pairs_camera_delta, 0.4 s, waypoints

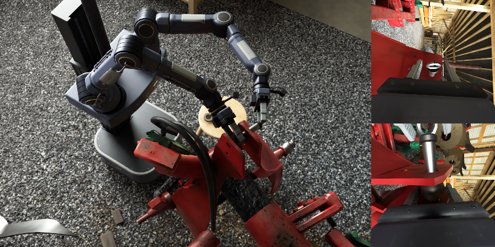R 193 58 1326, 54 84 -5, 18 -17 -97, 66. L 290 -4 1356, -8 89 -45, -2 -46 -89, 56. Camera 2349, -2 -45 -89

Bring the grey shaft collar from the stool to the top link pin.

R: position x=-30 y=-46 z=+3 | L: position x=+4 y=-46 z=+25 rotation rx=+0.0 ry=+0.1 rz=+0.0
